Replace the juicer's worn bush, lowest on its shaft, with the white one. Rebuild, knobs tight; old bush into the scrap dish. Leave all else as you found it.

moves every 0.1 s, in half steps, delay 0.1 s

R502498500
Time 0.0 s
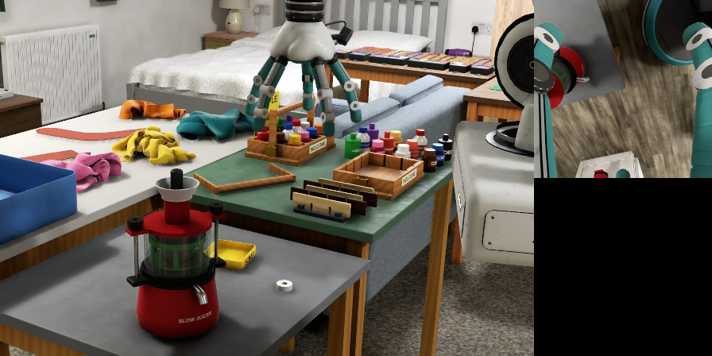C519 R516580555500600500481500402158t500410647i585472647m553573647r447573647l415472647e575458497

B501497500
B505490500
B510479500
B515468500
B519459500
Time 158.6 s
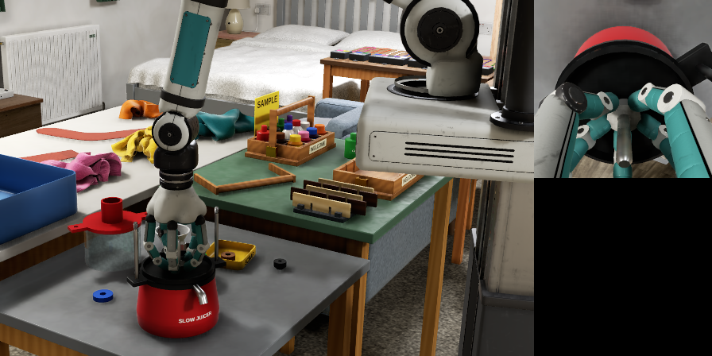C519 R464656581500600500553500416024t500480646i520494646m513516646r488516646l482494646e495497575

R504500502
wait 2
R502498502t500511494i484505491m490486491r510487491l516505491
Rt500501500i499500500m500499500r501500500l501500500
Rt500499500i501500500m501500500r500501500l499500500
hold
Rt500500499i500500499m500500499r500500499l500500499
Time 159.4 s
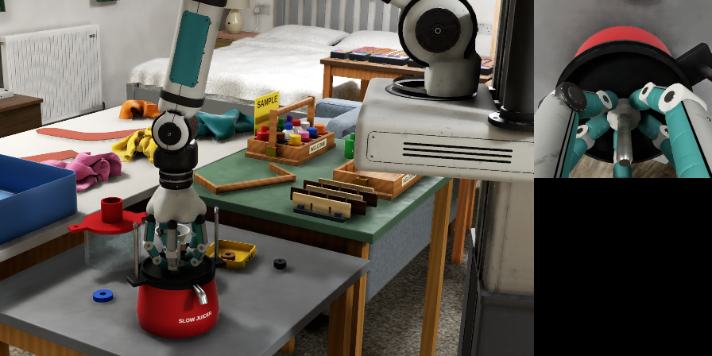C519 R464656581500600500554500416029t500478646i522494646m514518647r487517646l480493646e495497575

Rt500499499i500500499r500500499l500500499
Rt500495500i504498500m503503500r497503500l496498500
R502496502t500490500i509497500m505508500r494508500l490497500
R502480502t500490500i510496500m507511500r493510500l488496500
R502460502t500494501i506498501m504507501r496507501l492498501
R502440502m502503501
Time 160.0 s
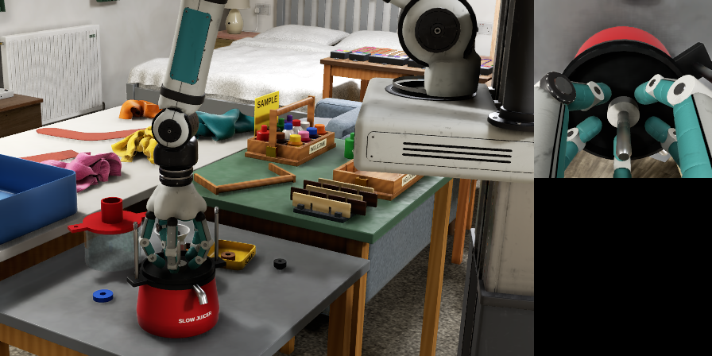C519 R464654581500600500554500416049t500467646i531490646m519527646r481525646l470490646e496496575

R502426502
R494418504m500499500
R485422511
R461452524
R440486536
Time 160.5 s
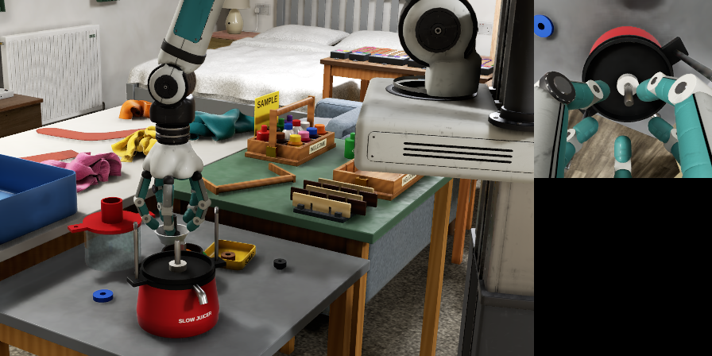C519 R461635582500600501554500416052t500466647i532490647m520528647r480528647l468490647e507482574

R426522542
R422542545
R426558544
R430564542
R434570538500500502500
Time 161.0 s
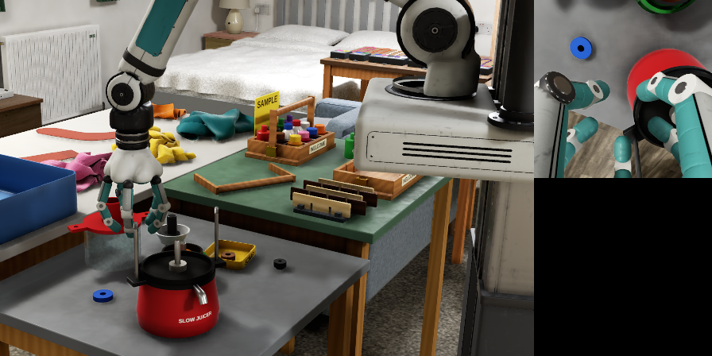C519 R441644593501600500554500416052t500466647i532490647m520527647r480528647l468490647e498494579

R438574536
R446576531
R453574527
R471562518
R487546511
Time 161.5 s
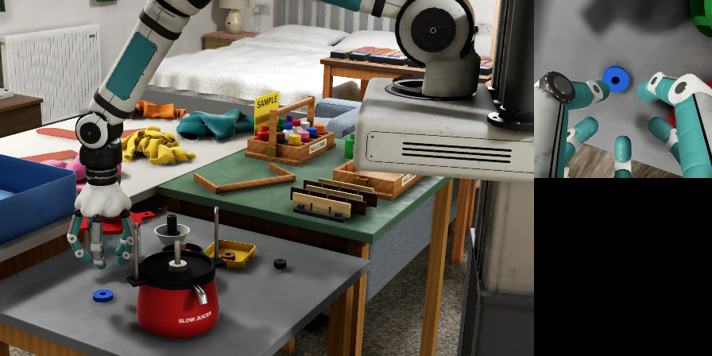C519 R426664601501600500554499416052t500466647i532490647m520527647r480528647l468490647e487519585

R494524504
hold
hold
hold
hold
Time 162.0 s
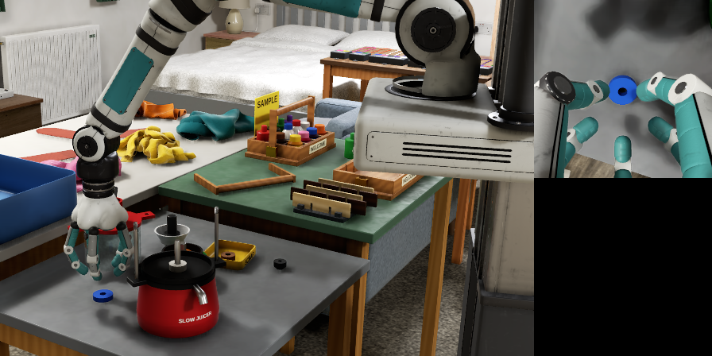C519 R425669602500600500554500416052t500466647i532490647m520527647r480528647l468490647e485526586

R502516500
R502536500
R502550500
R502552500
R502544500
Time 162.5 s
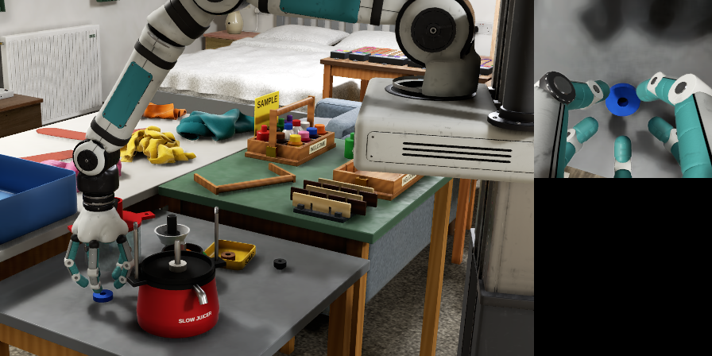C519 R425677602500600500554500416052t500466647i532490647m520527647r480528647l468490647e484531586

R502528500
R502512502
hold
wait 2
Rt500504500i496501500m497497500r502497500l504501500
Rt500506500i494501500m496496500r503496500l505501500
